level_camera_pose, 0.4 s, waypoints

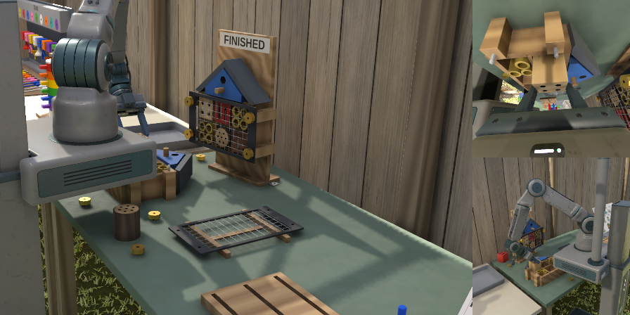R -277 466 1675, 37 71 -60, 85 0 52, 59. Base. Camera 597, 1 30 95, 100 -3 0
R431617669537571440585500552059 B500500500

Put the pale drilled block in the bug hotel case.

R431625669537571440585499552051 B499500500
